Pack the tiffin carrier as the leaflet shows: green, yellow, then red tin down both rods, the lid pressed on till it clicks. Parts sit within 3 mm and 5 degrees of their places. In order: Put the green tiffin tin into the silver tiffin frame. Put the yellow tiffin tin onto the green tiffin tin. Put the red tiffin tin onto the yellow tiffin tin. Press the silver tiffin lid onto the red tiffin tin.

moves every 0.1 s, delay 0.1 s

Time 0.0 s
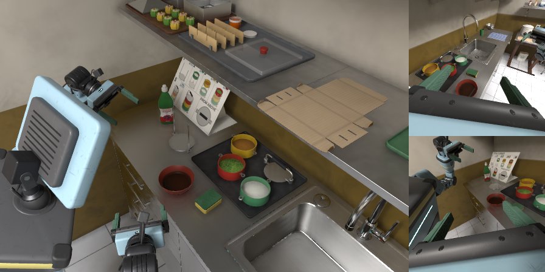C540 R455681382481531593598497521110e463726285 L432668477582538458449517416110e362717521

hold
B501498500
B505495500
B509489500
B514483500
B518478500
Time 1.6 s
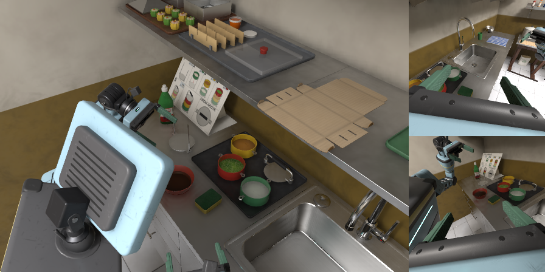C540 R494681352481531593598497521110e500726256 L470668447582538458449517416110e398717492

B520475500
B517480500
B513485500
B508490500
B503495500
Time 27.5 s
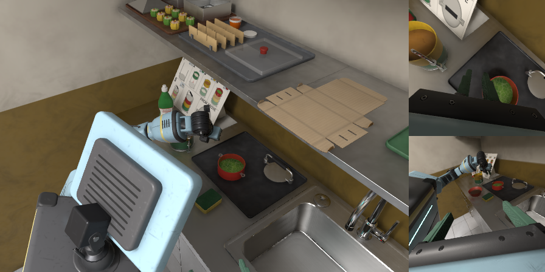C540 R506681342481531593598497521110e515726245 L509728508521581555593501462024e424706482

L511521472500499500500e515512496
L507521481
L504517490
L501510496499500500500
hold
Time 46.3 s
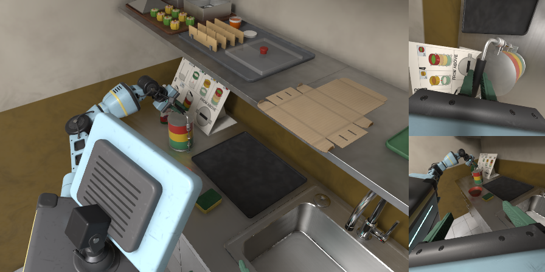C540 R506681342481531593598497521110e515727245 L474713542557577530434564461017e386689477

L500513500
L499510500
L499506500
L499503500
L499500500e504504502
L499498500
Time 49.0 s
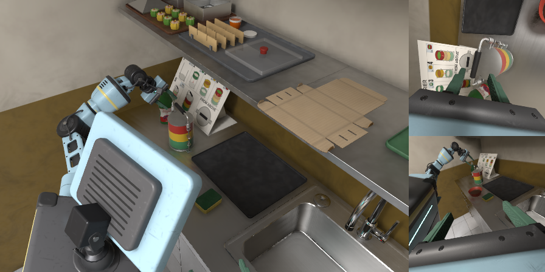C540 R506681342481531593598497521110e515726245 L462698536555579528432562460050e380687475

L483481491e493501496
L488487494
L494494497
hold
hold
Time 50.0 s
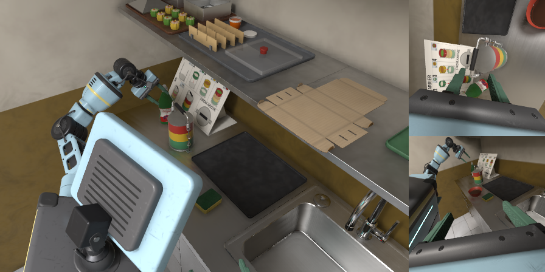C540 R506681342481531593598497521110e515727245 L456690533555579528432561460050e376687472

hold
hold
hold
hold
hold
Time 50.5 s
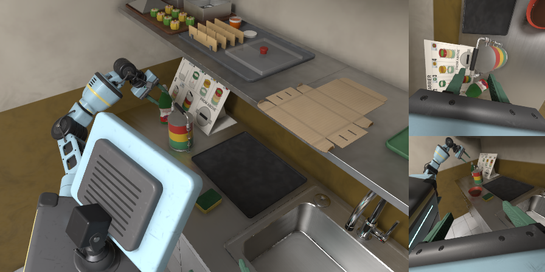C540 R506681342481531593598497521110e515727245 L456690533555579528432561460050e376687472

done
